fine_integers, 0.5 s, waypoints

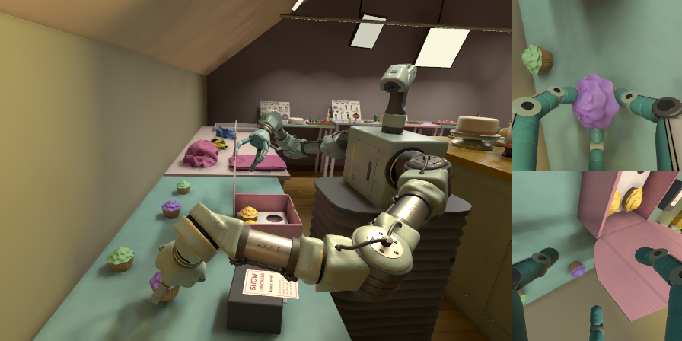R 462 -219 191, 44 63 -64, 25 60 76, 100, tips 0 -58 146, 50 29 147, -50 29 147. L 670 311 65, 36 -49 -79, -93 -19 -31, 48, tips 0 30 147, 29 -17 146, -29 -17 146. Base. Camera 546 815 480, -10 -95 -30, -99 9 4
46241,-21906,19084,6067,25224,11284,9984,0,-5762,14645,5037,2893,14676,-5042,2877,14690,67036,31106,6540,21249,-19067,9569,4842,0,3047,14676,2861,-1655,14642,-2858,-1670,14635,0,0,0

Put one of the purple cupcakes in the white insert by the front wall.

46203,-21931,19099,6064,25219,11285,10045,0,-5779,14643,5095,2902,14654,-5069,2901,14689,57690,28923,13179,19350,-20338,9273,3296,0,2456,14499,2074,-1206,14371,-1987,-1183,14336,1,3,0
